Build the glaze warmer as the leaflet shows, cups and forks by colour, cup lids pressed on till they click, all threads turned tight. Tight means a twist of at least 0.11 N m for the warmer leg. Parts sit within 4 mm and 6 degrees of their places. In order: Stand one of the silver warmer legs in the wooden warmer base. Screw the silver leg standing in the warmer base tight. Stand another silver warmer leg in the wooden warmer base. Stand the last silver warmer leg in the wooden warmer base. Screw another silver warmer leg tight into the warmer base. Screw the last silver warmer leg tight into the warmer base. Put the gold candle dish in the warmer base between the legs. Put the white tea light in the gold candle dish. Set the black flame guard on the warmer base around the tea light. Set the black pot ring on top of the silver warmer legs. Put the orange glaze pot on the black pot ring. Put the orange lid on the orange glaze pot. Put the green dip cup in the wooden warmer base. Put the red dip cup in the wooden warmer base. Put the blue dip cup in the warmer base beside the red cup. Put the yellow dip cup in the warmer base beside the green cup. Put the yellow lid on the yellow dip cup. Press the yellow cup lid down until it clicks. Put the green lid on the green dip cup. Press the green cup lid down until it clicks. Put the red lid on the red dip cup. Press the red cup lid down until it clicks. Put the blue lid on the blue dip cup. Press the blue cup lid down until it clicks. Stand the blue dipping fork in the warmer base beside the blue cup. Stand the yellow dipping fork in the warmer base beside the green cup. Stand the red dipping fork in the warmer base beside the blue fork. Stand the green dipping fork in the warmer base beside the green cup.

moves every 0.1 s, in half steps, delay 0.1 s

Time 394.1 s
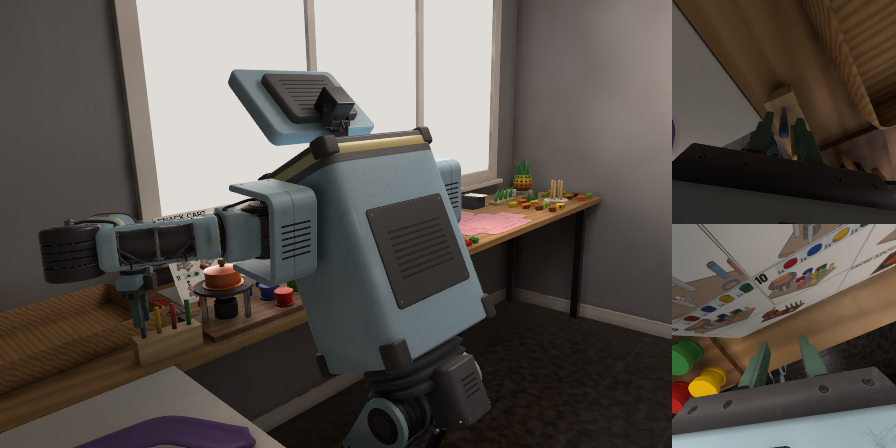C513 R505622662500600500587500550040e581557653 L377621531501600500499500600030e385555456

hold
hold
hold
hold
hold
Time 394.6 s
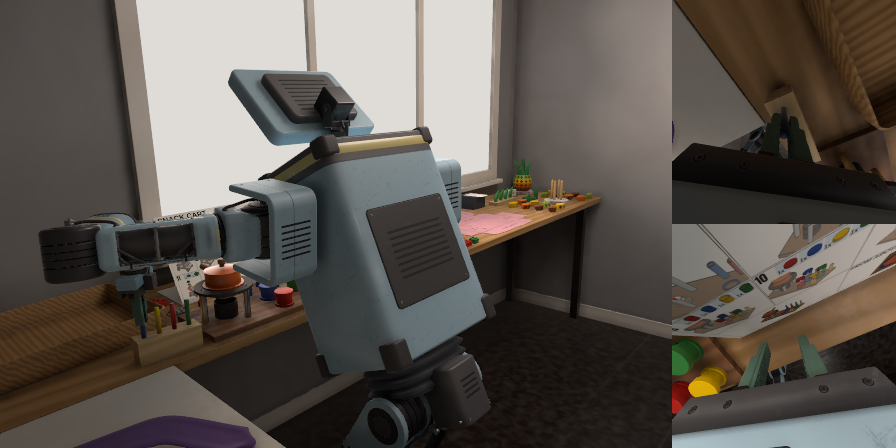C513 R505622662500600500587500550040e581557653 L377621531501600500499500600011e385555456

hold
L500480500
L500458500
L500436500e503478494
L500422500
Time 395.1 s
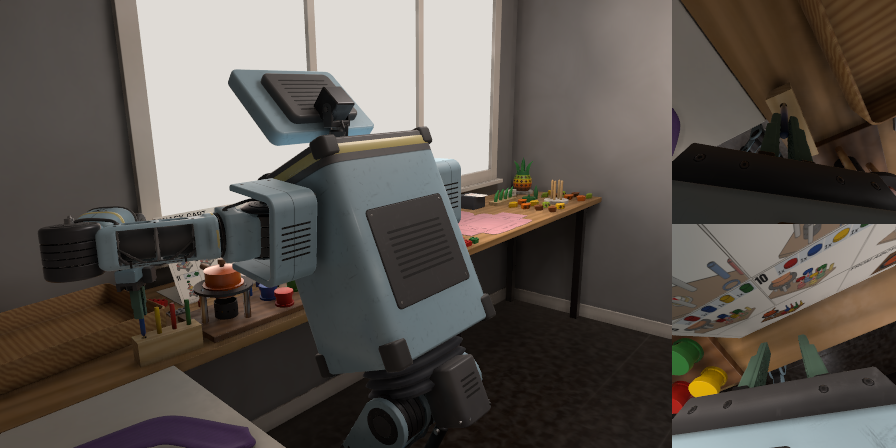C513 R505622662500600500587500550040e581557653 L377615531501600500499500600011e385554456

L501410501
L503406506
L508402518
L517406532499498501500
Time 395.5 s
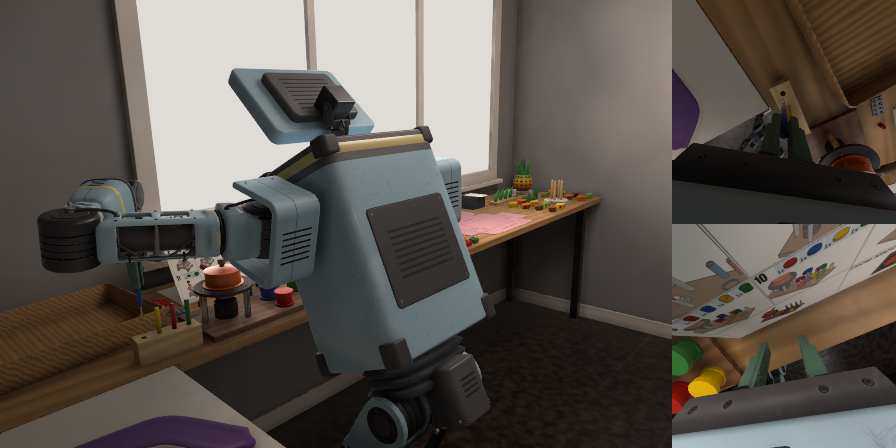C513 R505622662500600500587500550040e581556653 L377595533501600500498500600011e385549456

Re500502500 L527418553e486458558
L537436571500498500500e485456574
L542458584500496500500e487462584
L547476591e490468592
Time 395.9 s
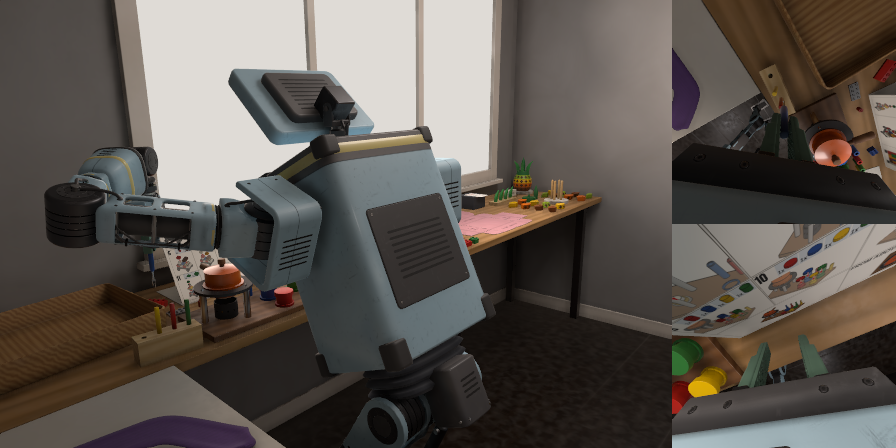C513 R505622662500600500587500550040e581557653 L384579546500600500497500600011e382540468

L548490595e494476596
L550498596500498500500e500480596
L550502596e507482600
L548498595501498499500e514482599
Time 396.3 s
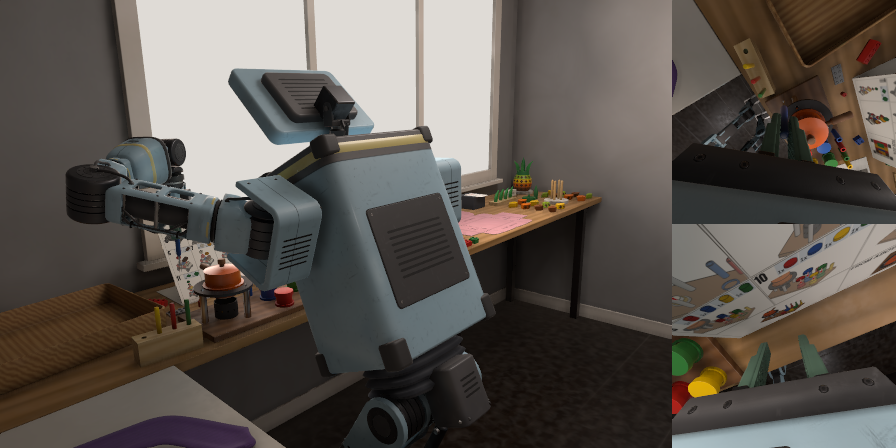C513 R505623662500600500587500550040e581557653 L394577567500600500495500600011e381534489

L548498595e520486598
L548500595e527486597
L548502595500498500500
L550502596
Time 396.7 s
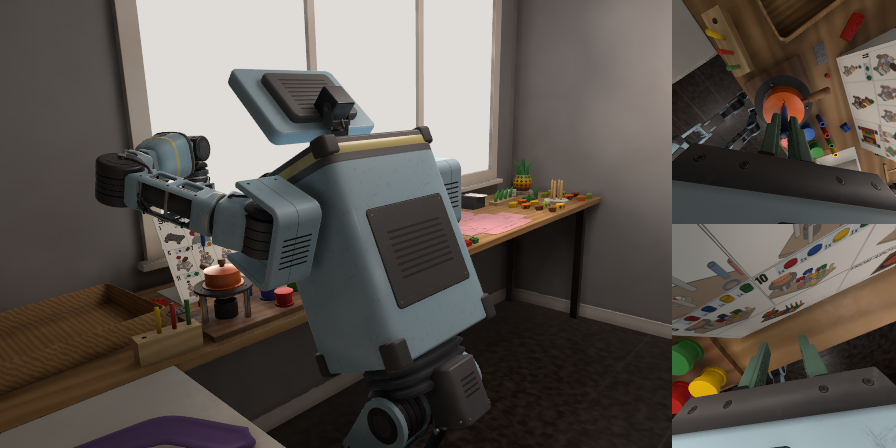C513 R505623662500600500587500550040e581557653 L405577588501600500494500600011e386531511

L550500596501498501500
L550504596
L548512595503498500500
L547524591501498499500e562510583
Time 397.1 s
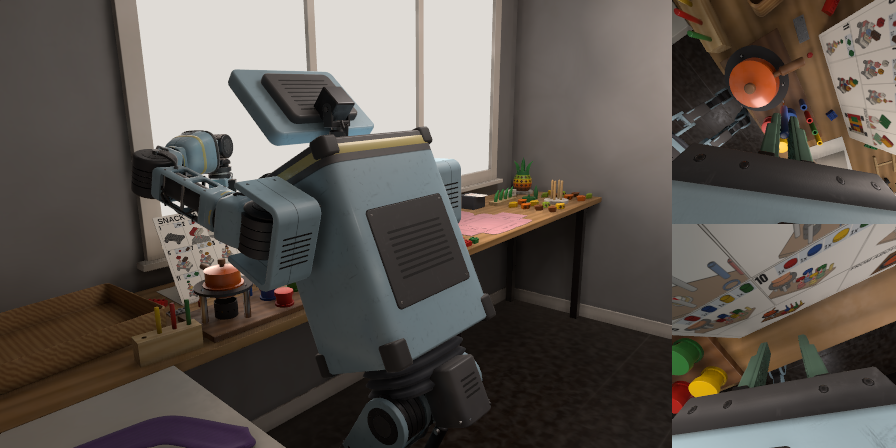C513 R505622662500600500587500550040e581557653 L416577609500600500492500600011e396531532

L539542578500498500500
L532554563501498501500
L518558539
L506544517
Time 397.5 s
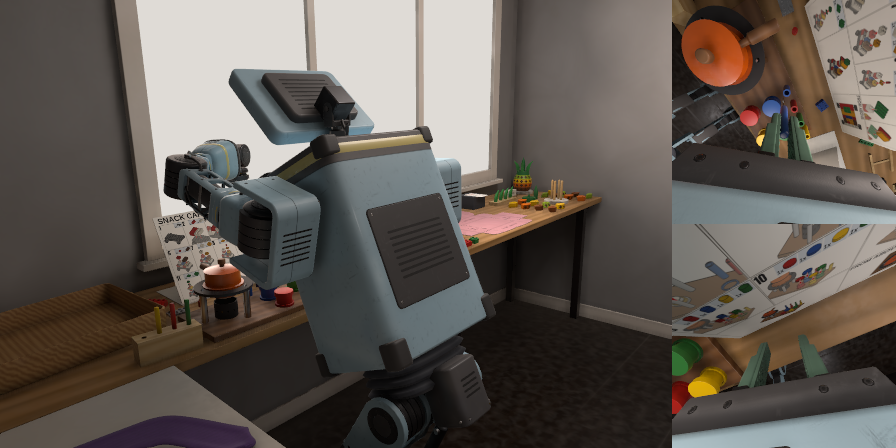C513 R505623663500600500587500550040e581557653 L424587625500600500491500600011e408535549

L500524503
hold
hold
L500500500
hold
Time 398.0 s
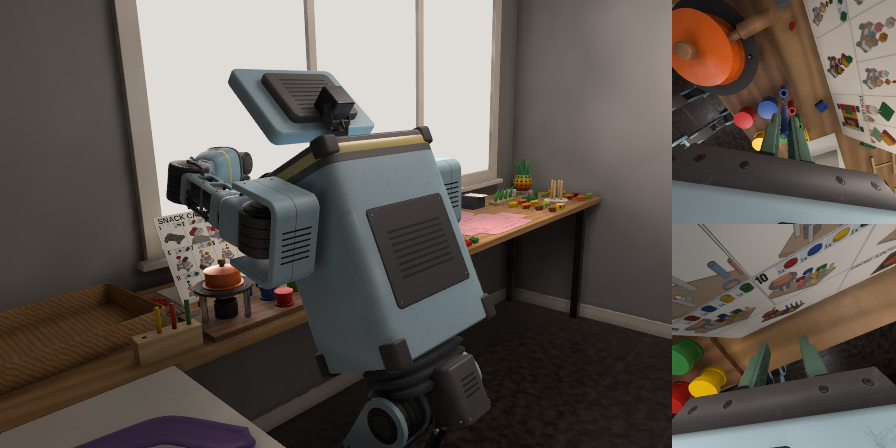C513 R505622662500600500587500550040e581557653 L424591626500600500491500600011e409539550

hold
hold
L500518500500498500500
L500536500
L501544499
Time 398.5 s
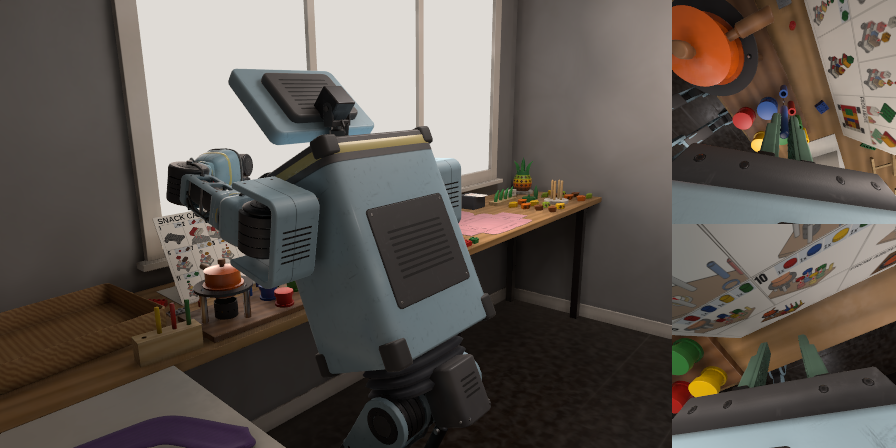C513 R505622662500600500587500550040e581557653 L424594626500600500490500599011e409539550

L500540500
L500530500
L500522500e499506499
L500520500e500504500
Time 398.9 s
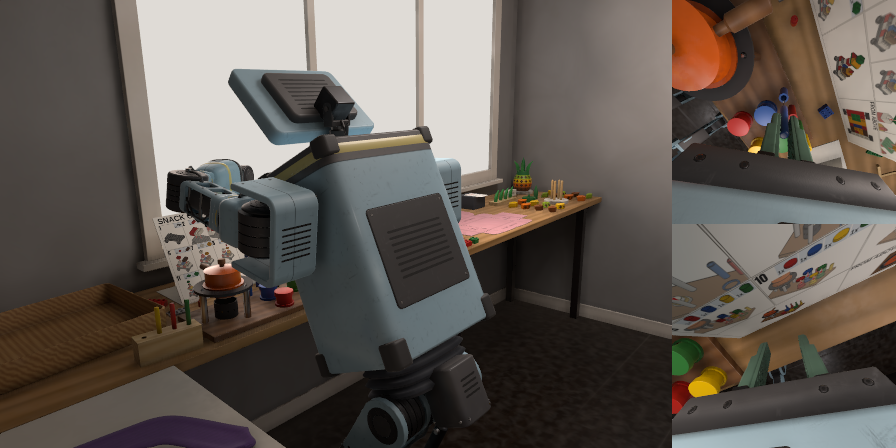C513 R505622662500600500587500550040e581557653 L424602626500600500490500599011e408544550

L500522500e499508499
L500532500e499516501
L500538500e499520501
L500540500e500520503
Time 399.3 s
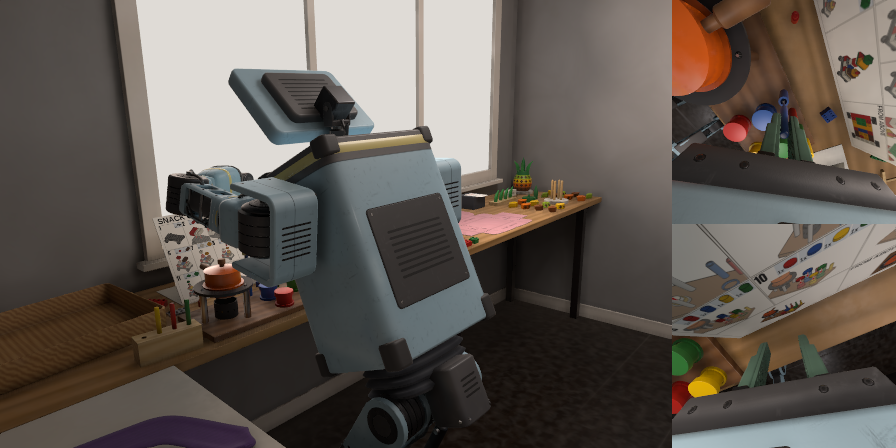C513 R505622662500600500587500550040e581557653 L424608626500600500490500599011e408546551

L500540500
L500536500
L501532501
L500518500
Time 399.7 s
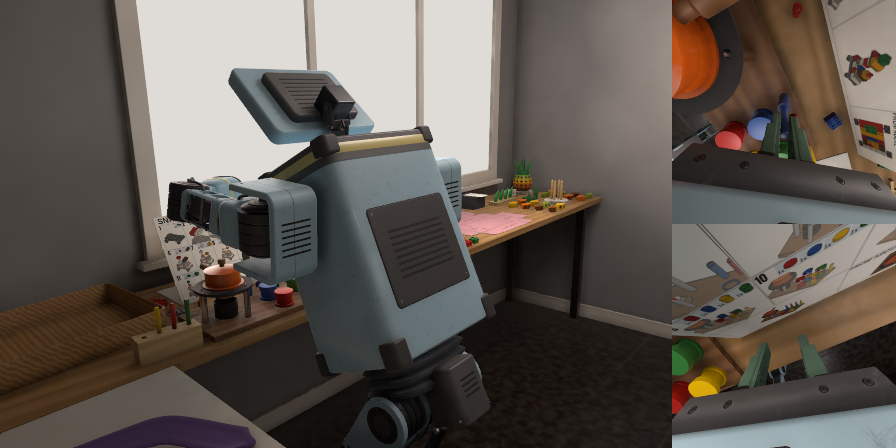C513 R505622662500600500587500550040e581557653 L424616626500600500490500599011e408551551

hold
L500500500
hold
L500500500499498499510
hold
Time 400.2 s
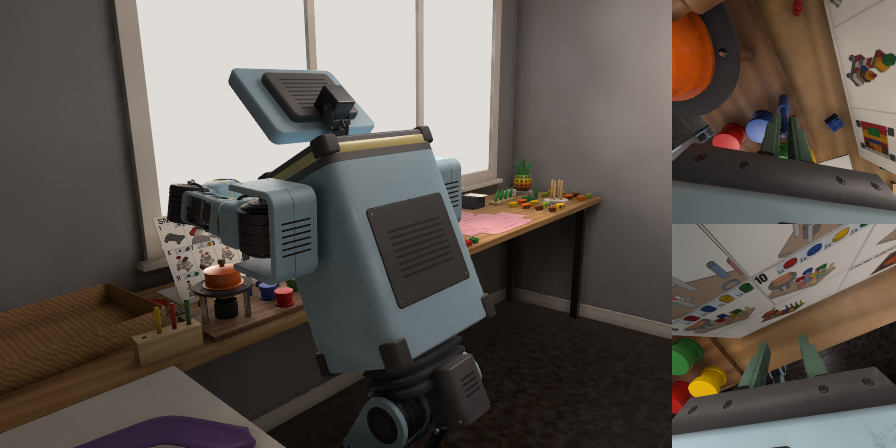C513 R505622662500600500587500550040e581557653 L424618626500600500490500599011e408552551

L500500500500500500500
hold
hold
hold
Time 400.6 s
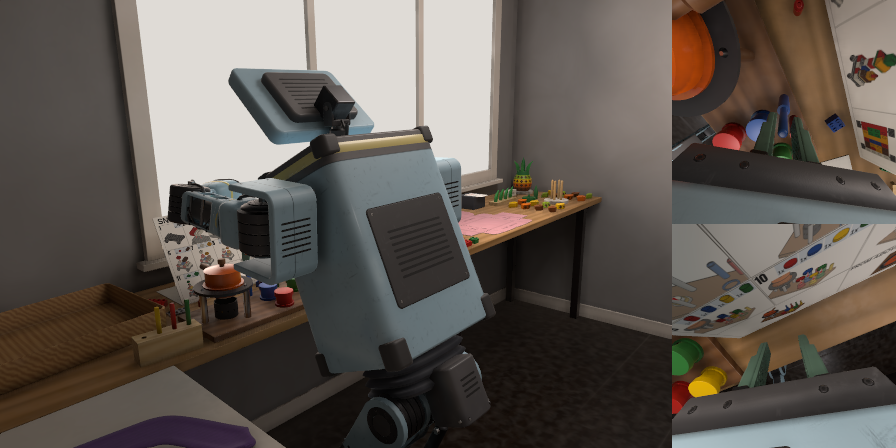C513 R505622662500600500587500550040e581557653 L424618626500600500489500599021e408552551

hold
hold
hold
hold
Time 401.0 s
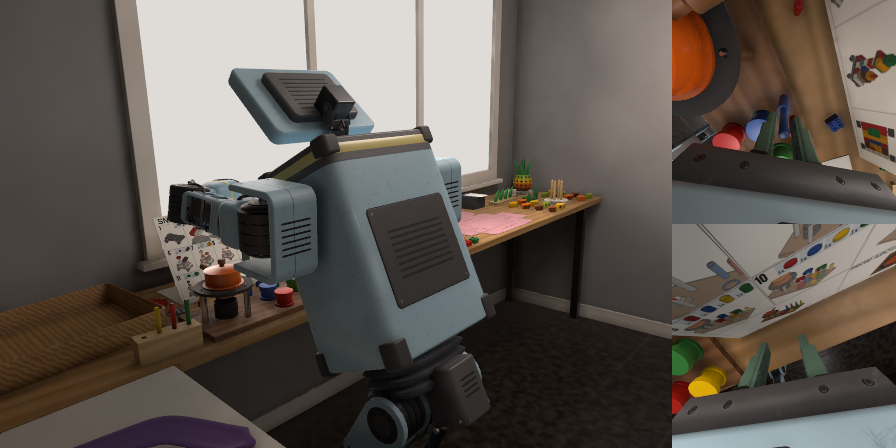C513 R505622662500600500587500550040e581557653 L424618626500600500489500599021e408552551

hold
L500480500
L499456499
L494432492
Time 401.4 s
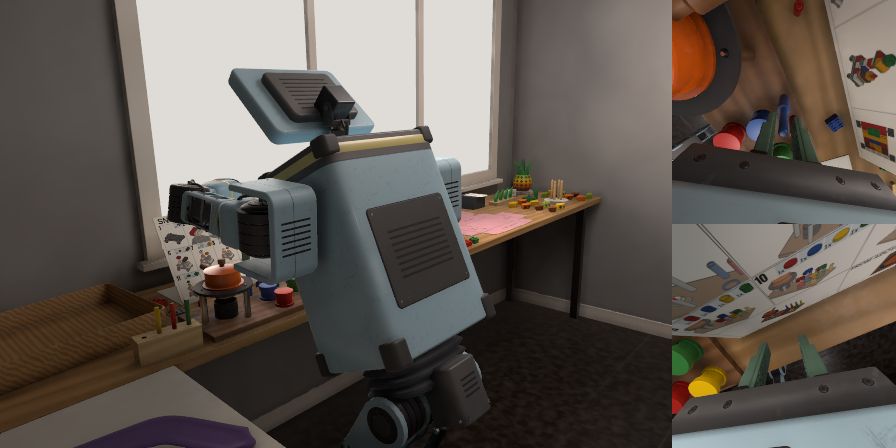C513 R505622662500600500587500550040e581557653 L424616626500600500489500599021e408551551

L484422482500502500500e484454479
L463430460e463456457
L444450437500504500503e446468438
L433472426e440480424
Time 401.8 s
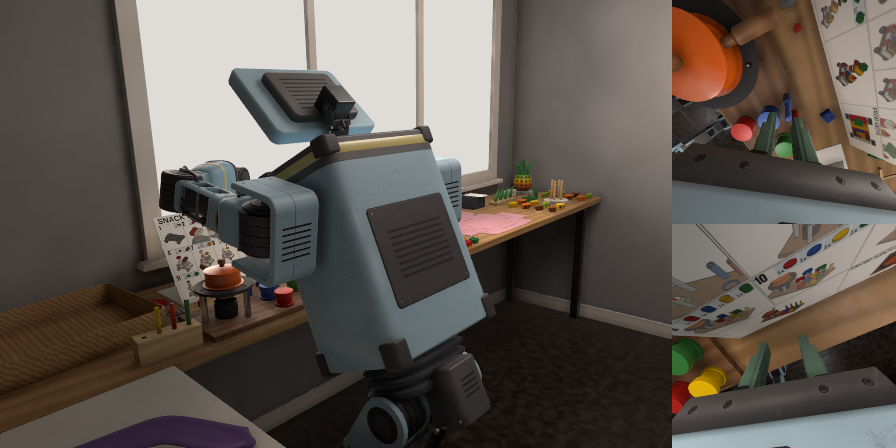C513 R505622663500600500587500550040e581557653 L420601621500600500490500600021e403543546

L428484421500504500500e442488418
L430496417e447498417
L434500416e452502414
L439506410499502499500e458502411
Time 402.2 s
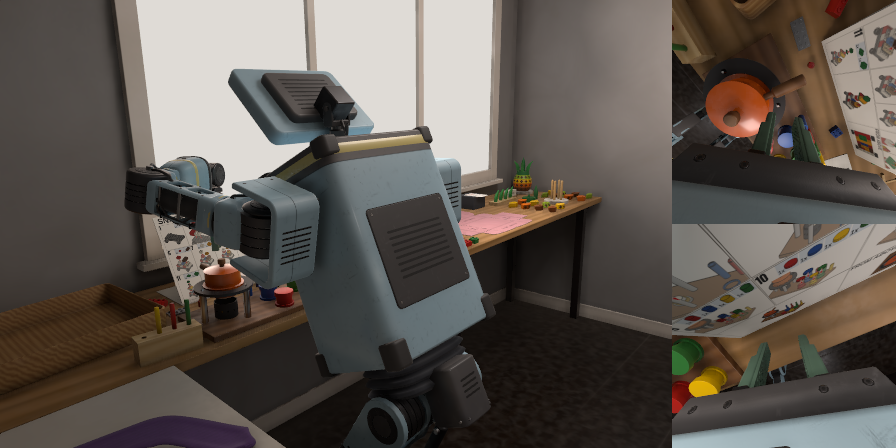C513 R504622662500600500587500550040e581557653 L405596604500600501493499600024e391540528

L445508407499504499500
L453508404
L460508399499502501503
L467512398
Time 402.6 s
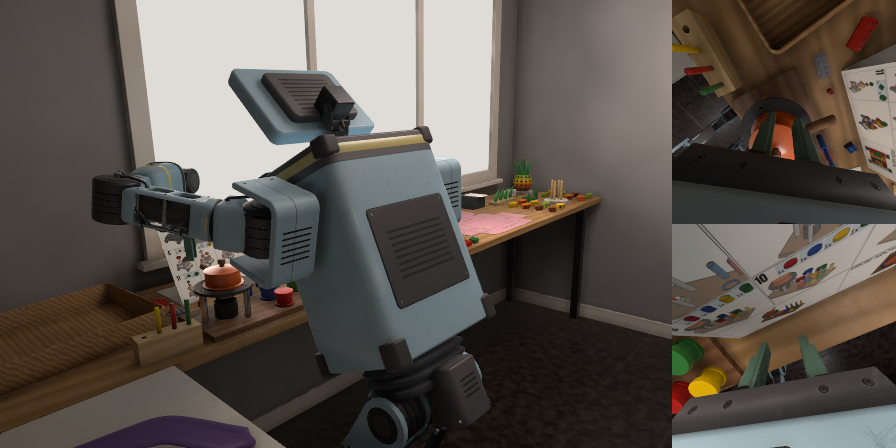C513 R505622662500600500587500550040e581557653 L393598583501600500495500600024e382541507

L474514399500502500500e490508397
L480516396500504500500e498506394
L484516394e504516394
L486516399499502499500e511516398
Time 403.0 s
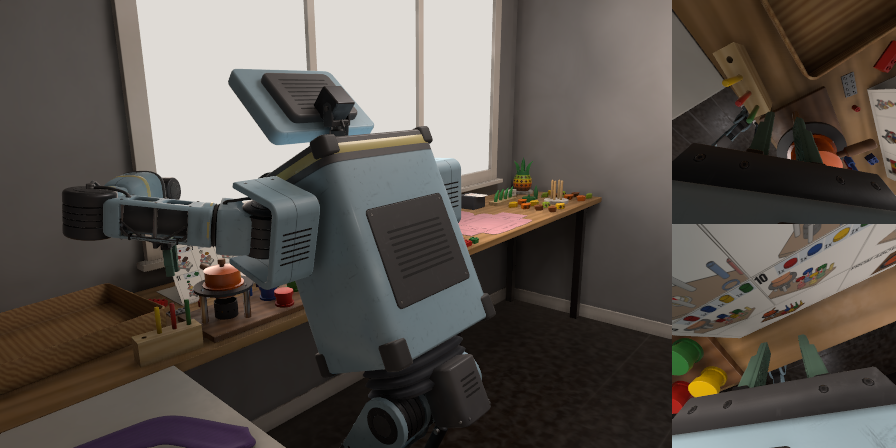C513 R505622662500600500587500550040e581557653 L387601560500600501497499600027e380543483

L487516406e516522408
L489506430500502500500e518514426
L494512451
L497504477
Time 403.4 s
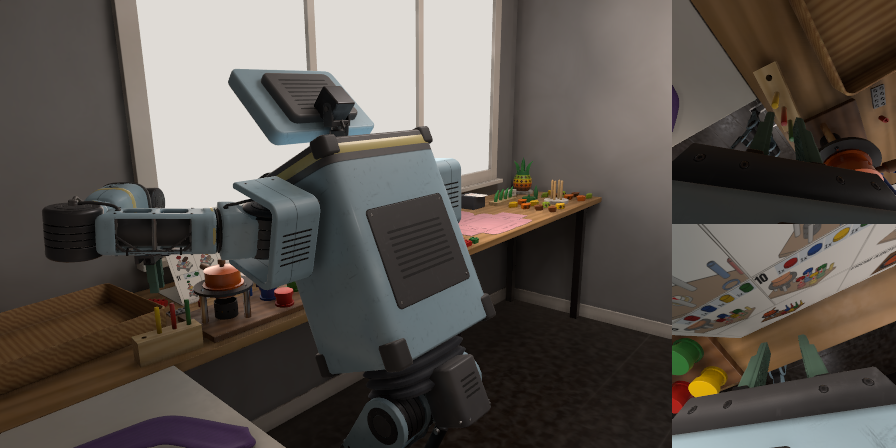C513 R505623662500600500587500550040e581557653 L385604540501600500498500600027e383548463

hold
hold
L500498500
hold
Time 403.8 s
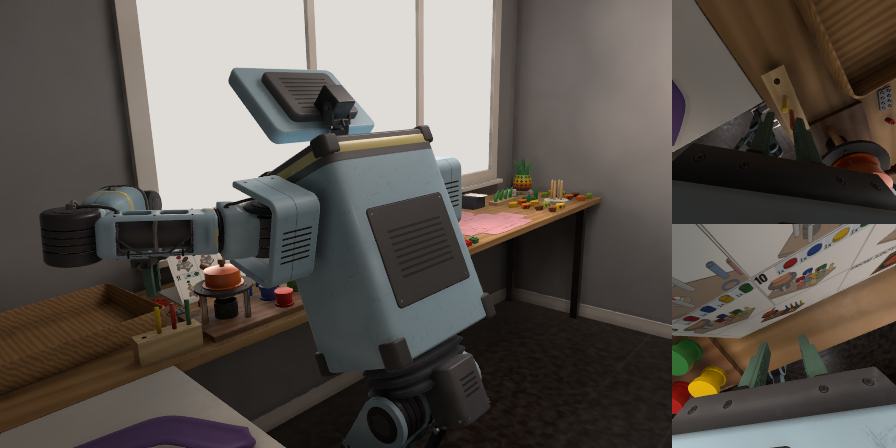C513 R505622663500600500587500550040e581556653 L384605537501600500499500600027e384548460

hold
hold
L499514501
L499530501499500501500
L499546501
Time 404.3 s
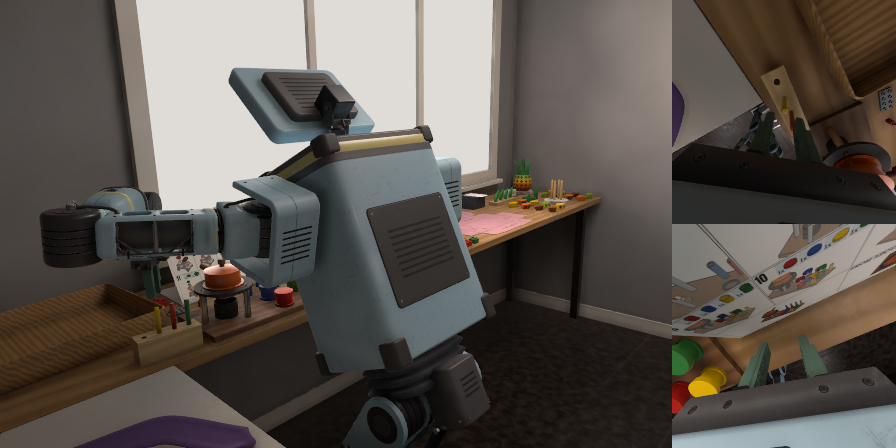C513 R505622662500600500587500550040e581556653 L384607537500600500499500600027e384548460

L499552501
L500550500
L500544500
L500534500
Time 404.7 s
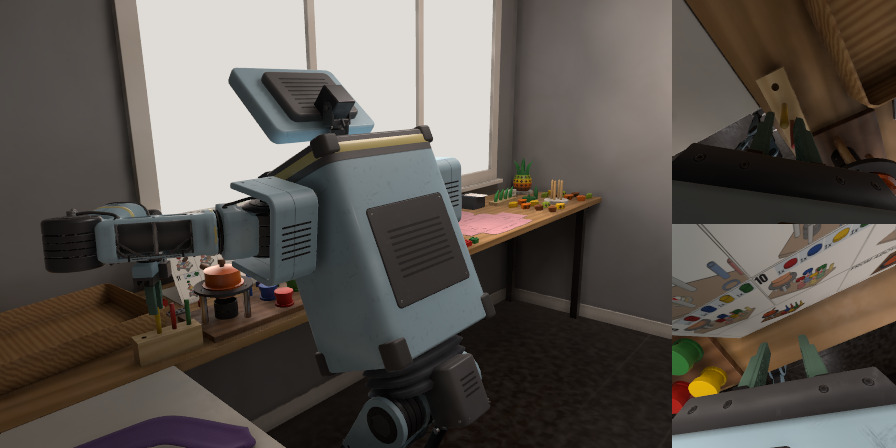C513 R505622662500600500587500550040e581556653 L384617537500600499499501600027e383552461

L501524501
hold
L500502500
hold
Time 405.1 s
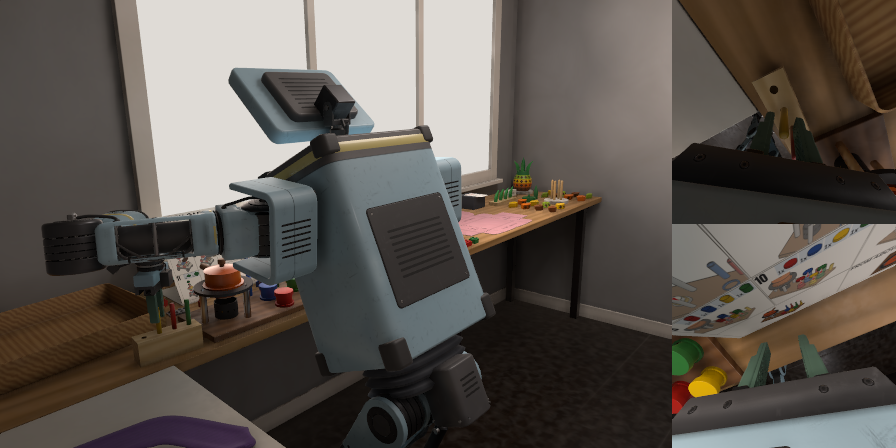C513 R505622662500600500587500550040e581556653 L384622537500600499499501600027e383553462

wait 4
L500500500500500500482
hold
hold
hold
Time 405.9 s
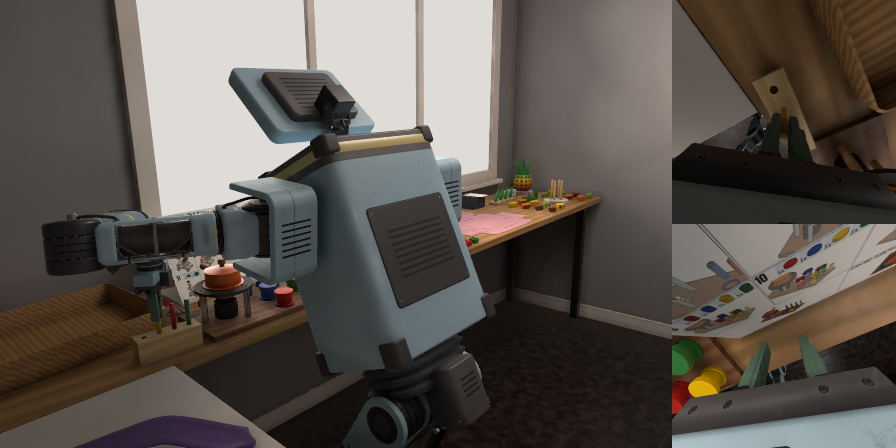C513 R505622662500600500587500550040e581556653 L384621537500600499499501600011e383553462

hold
L500500500500500500497
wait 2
L500480500
L500458500
L500438500e503476491
L500424500500504500500e503472491
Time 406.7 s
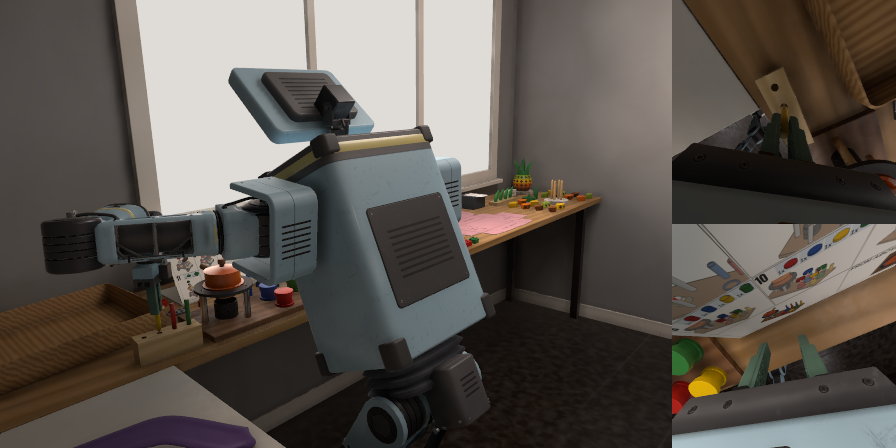C513 R505622662500600500587500550040e581556653 L384615537500600500499500600011e383552461

L500410500500514500500e503472494
L503406500500526500500
L510406504500532500500
L523418511499536501500
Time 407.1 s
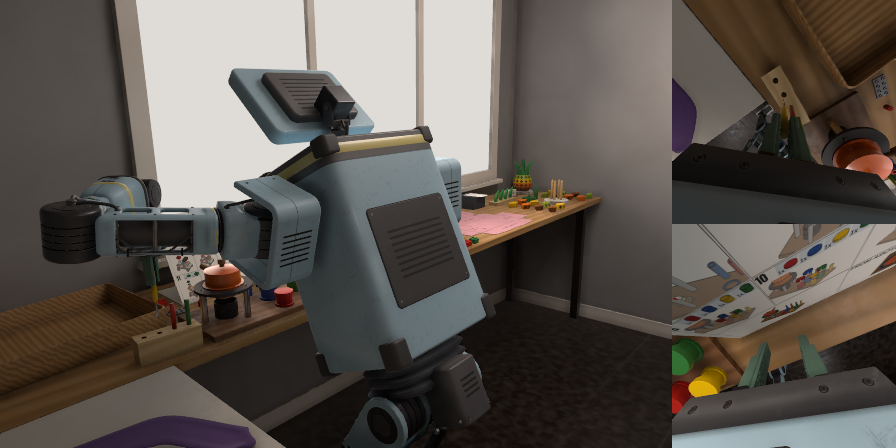C513 R504622662500600500587500550040e581557653 L384595537500600500512500599011e384546460

L545438523499538501500
L566460532499538499500e493470543
L579476536499536499500e493468551
L580486537500532500500
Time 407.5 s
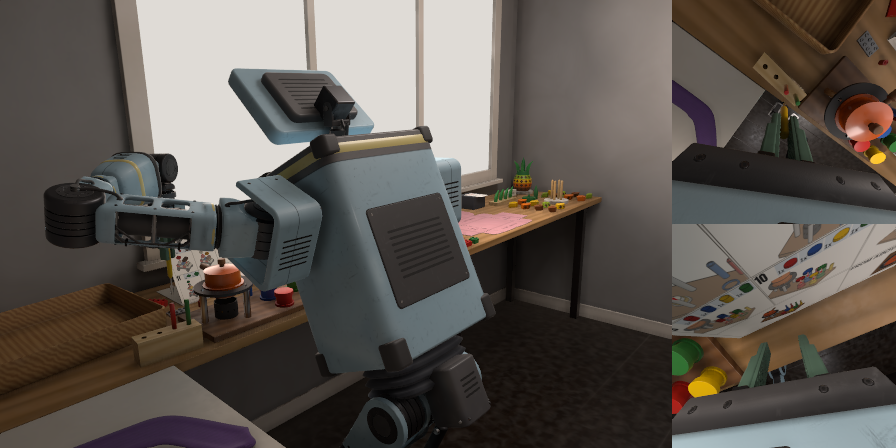C513 R505623662500600500587500550040e581557653 L396583543500600500540500592011e383540467

L567492531500524500500
L546496521501518499500
L521498509
L506500503
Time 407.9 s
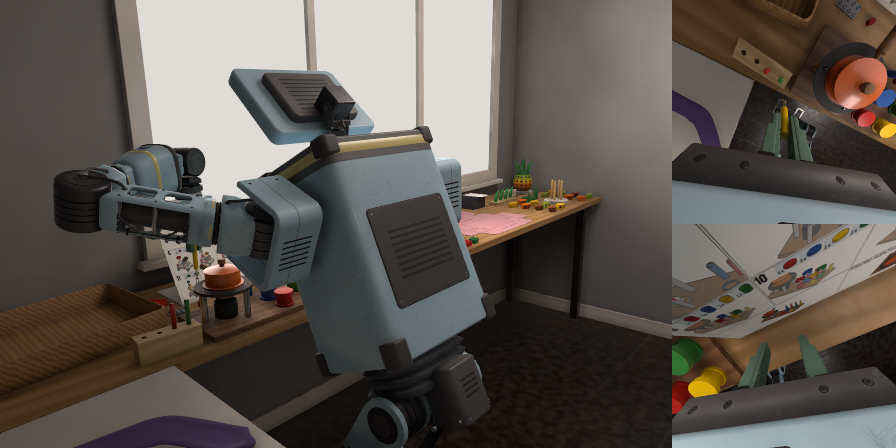C513 R505622663500600500587500550040e581557653 L408581549499600500555500584011e382536477

hold
hold
hold
B500496500
B500491500
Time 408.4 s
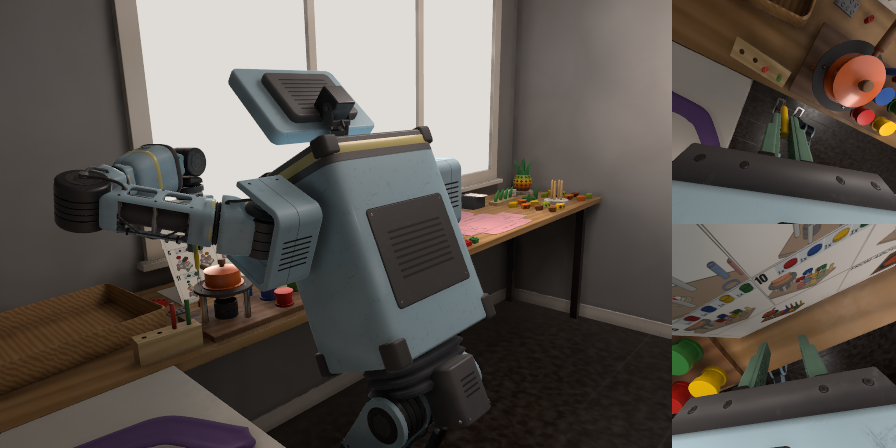C513 R505622663500600500587500550040e581557653 L409582549500600500555500584011e382536478

B500484500
B500478501
B500474501
B499470501
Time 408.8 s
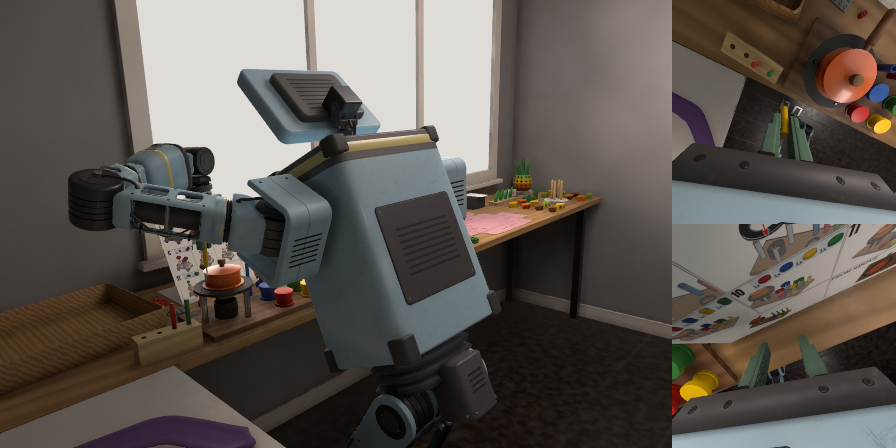C513 R510622668500600500587500550040e585557658 L414582554500600501554500584011e386536482

B499467500
B500466501
B500466501
B500468501
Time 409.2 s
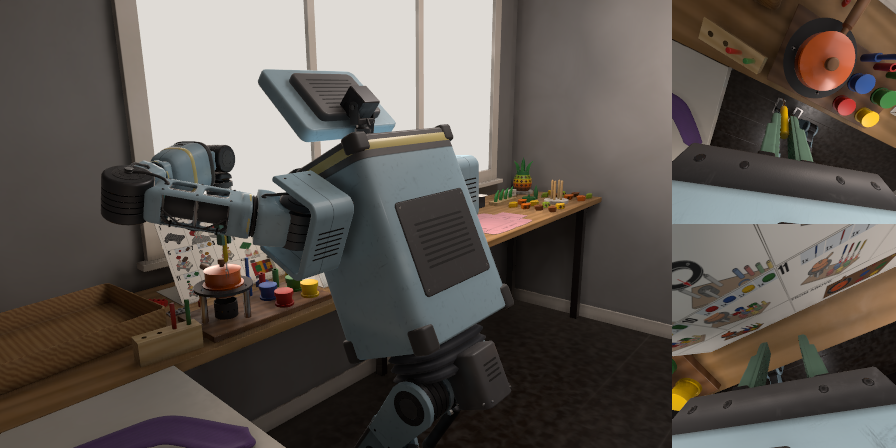C513 R520622678500600500587500550040e595557667 L425581564500600500554500584011e397536491

B500470500
B500474500
B499479500
B499484501
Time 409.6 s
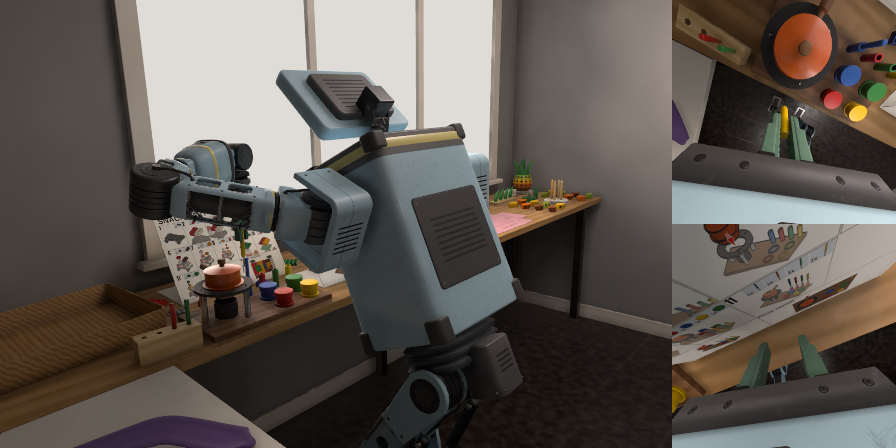C513 R530622686500600500587500550040e605557677 L434581573500600500554500584011e406536500

B500490501
hold
hold
hold
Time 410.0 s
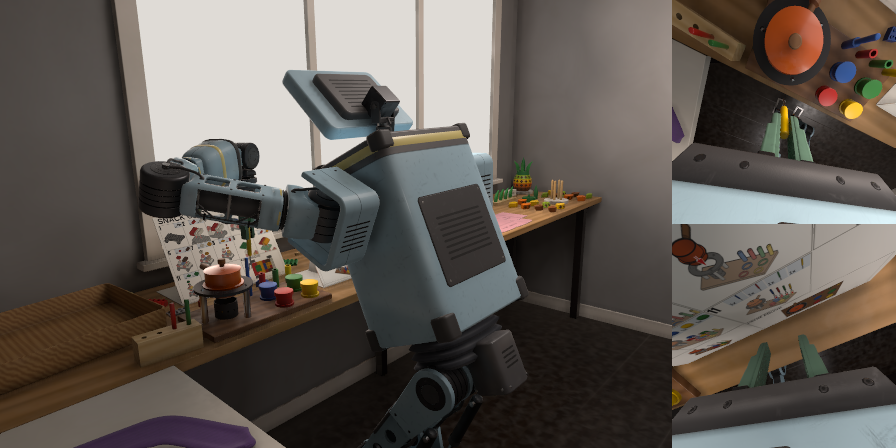C513 R532623689500600500587500550040e608557680 L437581575500600500554500584011e410536503

hold
hold
hold
hold
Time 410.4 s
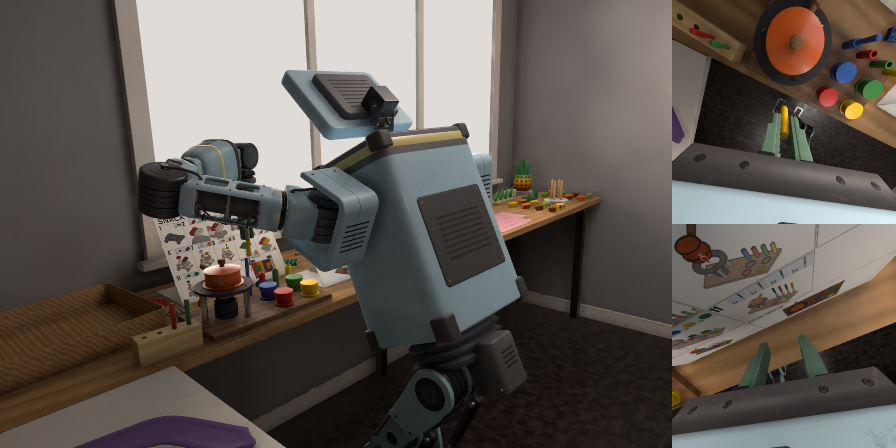C513 R532622689500600500587500550040e608557680 L437581575500600500554500584011e410536503

L500500503
L505502521500496500500
L509506542500490500500
L514510569500482500500
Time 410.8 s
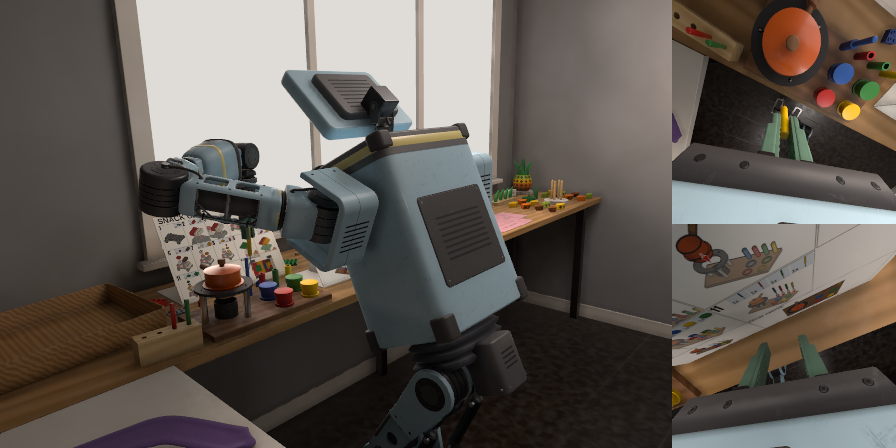C513 R532622688500600500587500550040e608557680 L437582578500600501552500585011e410536505

L519512590500476500500
L522512601500476500500
L522512604500474500500e518486603
L524512606500474500500e526488605
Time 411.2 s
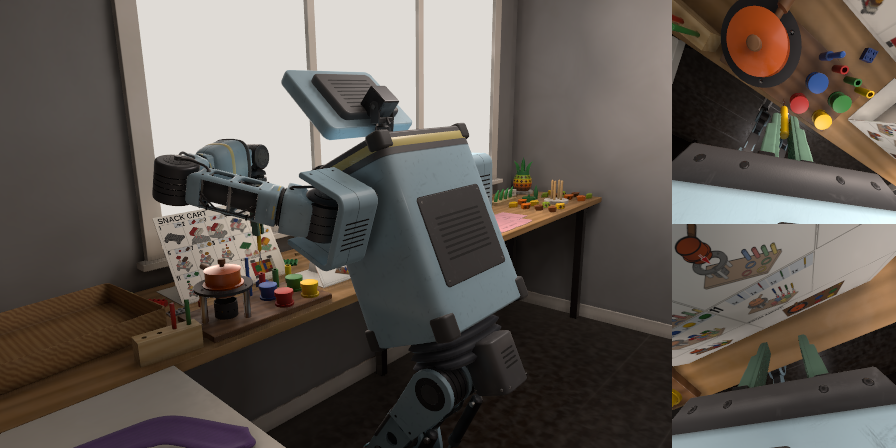C513 R532622689500600500587500550040e608557680 L441584598500600500537500593011e411534524

L524512606500474500500e531496601
L525514607501474499500e536502598
L522514607503474500500e542504595
L522514607501474501500e550506592
